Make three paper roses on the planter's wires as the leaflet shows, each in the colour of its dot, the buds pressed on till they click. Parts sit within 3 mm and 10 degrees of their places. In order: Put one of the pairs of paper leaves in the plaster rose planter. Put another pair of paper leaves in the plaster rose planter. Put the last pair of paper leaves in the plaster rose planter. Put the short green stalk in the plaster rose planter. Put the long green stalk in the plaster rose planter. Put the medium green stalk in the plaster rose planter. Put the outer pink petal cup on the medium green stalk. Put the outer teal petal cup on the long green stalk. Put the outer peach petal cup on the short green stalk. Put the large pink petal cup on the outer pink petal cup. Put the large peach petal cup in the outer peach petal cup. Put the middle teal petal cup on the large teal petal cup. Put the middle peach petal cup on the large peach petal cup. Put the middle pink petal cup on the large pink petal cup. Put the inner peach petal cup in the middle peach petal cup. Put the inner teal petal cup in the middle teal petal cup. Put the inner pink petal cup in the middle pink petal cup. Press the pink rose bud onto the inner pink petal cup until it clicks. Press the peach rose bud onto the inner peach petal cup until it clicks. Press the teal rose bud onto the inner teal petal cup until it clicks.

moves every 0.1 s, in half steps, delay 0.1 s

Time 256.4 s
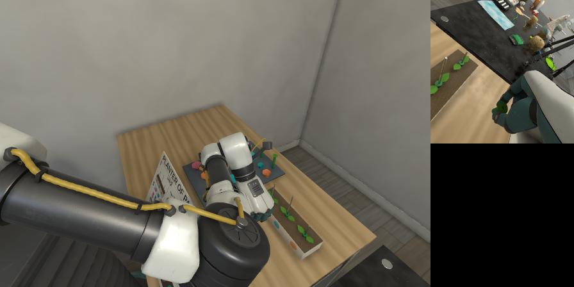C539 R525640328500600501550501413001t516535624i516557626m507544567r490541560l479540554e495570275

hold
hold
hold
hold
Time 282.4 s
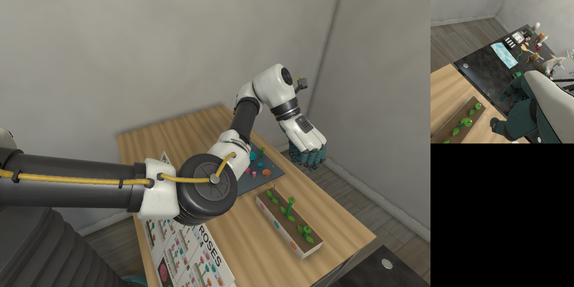C539 R552600342503600496565495424019t515523624i515571625m506543574r490540566l479539559e488567297

R498496497
hold
hold
B501499503
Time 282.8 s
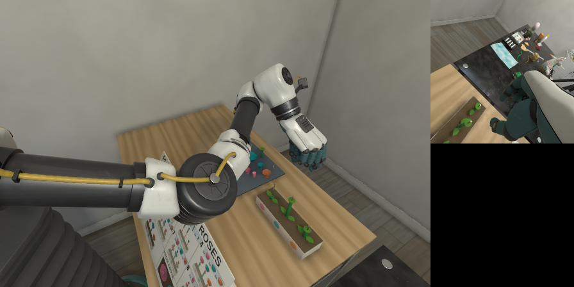C539 R553600342503600496565495424019t515523624i515571625m506543574r490540566l479539559e488567297

B503496513
B507493528
B511489542
B514486553
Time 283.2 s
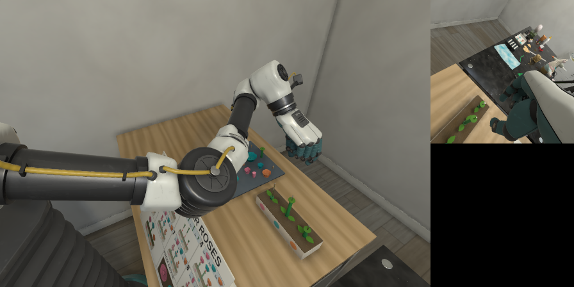C539 R551599350503600496568495427019t515523624i515571625m506543574r490540566l479539559e489567304

R497500507 B517483564
B518482571
B519482573
B519482575
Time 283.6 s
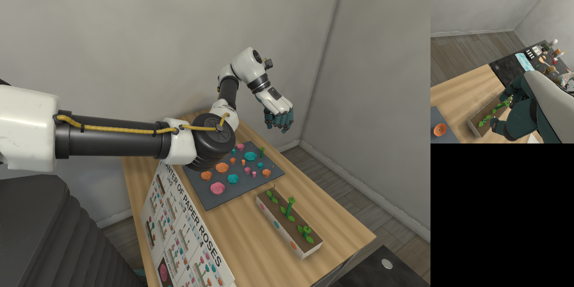C539 R543600389504600497580495440019t515523624i515571625m506543574r490540566l479539559e489567332

B518483570
B517484565
B515486556
B512488546
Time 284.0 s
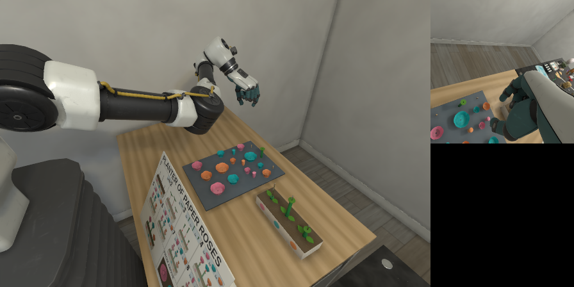C539 R524600431505600497591495458019t515523624i515571625m506543574r490540566l479539559e484567363

B508492531
B504495518
hold
hold
